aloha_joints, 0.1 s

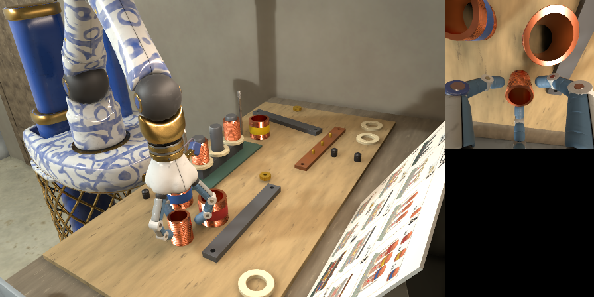R joints 8 30 -3 105 2 46 -3, 507 -87 52, 0 0 -100, 99 -17 0, 57, tips 0 -36 138, 32 18 138, -32 18 138. Torso joints 531. Base. Camera 993 -407 498, -65 60 -46, 71 70 -9
[0.145, 0.524, -0.058, 1.827, 0.037, 0.794, -0.053, 0.40, 0.000, -0.036, 0.138, 0.032, 0.018, 0.138, -0.032, 0.018, 0.138, 0.531, 0.000, 0.000, 0.000]

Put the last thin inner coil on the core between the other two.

[0.145, 0.524, -0.058, 1.828, 0.037, 0.791, -0.053, 0.38, 0.000, -0.035, 0.136, 0.030, 0.017, 0.135, -0.029, 0.017, 0.135, 0.531, 0.000, 0.000, 0.000]
